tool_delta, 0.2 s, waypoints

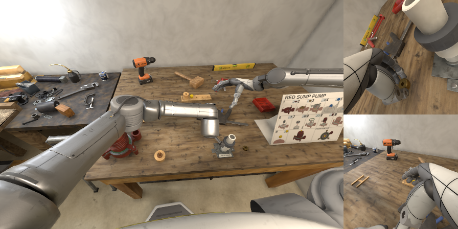R 254 425 482, -59 79 -18, -31 -1 95, 104, tips 8 -18 128, 25 121 130, 6 121 130, -12 122 126. L 209 643 405, -17 98 15, -65 0 -76, 19, tips 16 -34 134, 26 -70 135, 7 -69 135, -11 -45 61. Base. Camera 689, 0 76 65, 100 0 0

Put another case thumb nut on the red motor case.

R500500500t500500500i500500500m500500500 L499500499500500500485t501480493i498509497m500509496r500498499 B500500500
